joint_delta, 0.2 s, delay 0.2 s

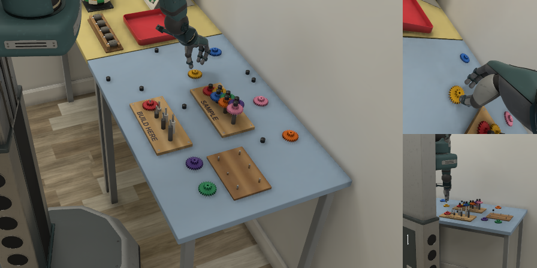R joints -39 82 85 -24 0, 497 370 55, 0 0 -100, 78 63 0, 30, tips 15 24 124, 24 69 125, 6 69 125. Torso joints 866. Base. Camera 280 -1133 1096, 12 73 -67, 99 -12 6

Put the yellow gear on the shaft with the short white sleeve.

R499505497497501499t500500500i500500500m500499500
